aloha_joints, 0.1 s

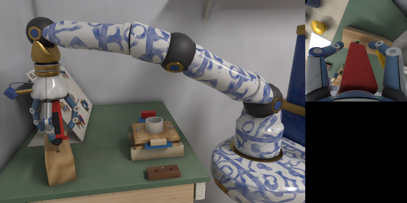R joints -3 58 -55 41 45 93 73, 656 -151 982, 3 0 -100, -21 -98 -1, 69, tips 0 -43 146, 37 21 146, -37 21 146. Torso joints 462. Base. Camera 639 493 1248, -37 -87 -31, -92 40 -1
[-0.055, 1.012, -0.961, 0.722, 0.788, 1.622, 1.266, 0.49, 0.000, -0.043, 0.146, 0.037, 0.021, 0.146, -0.037, 0.021, 0.146, 0.462, 0.000, 0.000, 0.000]

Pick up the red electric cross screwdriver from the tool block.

[-0.066, 1.014, -0.965, 0.747, 0.790, 1.601, 1.258, 0.48, 0.000, -0.043, 0.146, 0.037, 0.022, 0.146, -0.037, 0.021, 0.146, 0.462, 0.000, 0.000, 0.000]
